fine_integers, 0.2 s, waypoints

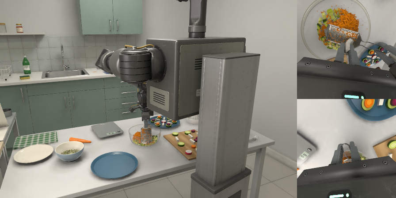R 607 -125 106, 0 0 -100, -52 -85 0, 21. L 487 -49 116, 26 -17 -95, 81 -50 31, 13. Base. Camera -589 644 665, 80 -53 -29, -55 -83 -1
60744,-12525,10588,30199,-8540,38,2093,48727,-4899,11642,24920,13847,2070,1294,0,0,0

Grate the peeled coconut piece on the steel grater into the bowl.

60574,-12420,10864,30184,-8535,125,0,48746,-4892,11635,24922,13848,2067,42,-2,0,-5
